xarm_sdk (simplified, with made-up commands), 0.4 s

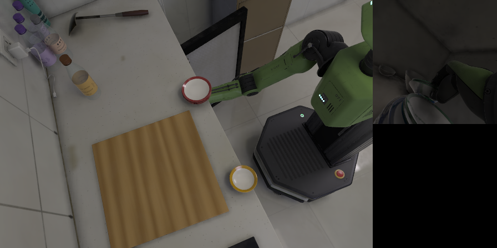R 735 -361 133, 66 -14 -73, 72 -15 68, 4, tips 14 35 124, 23 54 125, 6 55 125, -10 43 56. Base. Camera 631 269 1254, -4 -43 -90, -93 34 -11
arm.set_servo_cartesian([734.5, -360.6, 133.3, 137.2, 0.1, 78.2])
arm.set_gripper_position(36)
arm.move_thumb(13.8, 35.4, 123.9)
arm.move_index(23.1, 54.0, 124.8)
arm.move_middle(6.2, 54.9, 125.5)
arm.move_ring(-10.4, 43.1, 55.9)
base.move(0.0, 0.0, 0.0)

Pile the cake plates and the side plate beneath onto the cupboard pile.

arm.set_servo_cartesian([710.1, -358.2, 165.3, 134.5, 0.0, 79.2])
arm.set_gripper_position(0)
arm.move_thumb(15.4, 57.4, 115.0)
arm.move_index(21.5, 43.2, 120.2)
arm.move_middle(5.0, 42.8, 118.3)
arm.move_ring(-10.4, 42.8, 55.5)
base.move(-0.1, 0.0, 0.0)
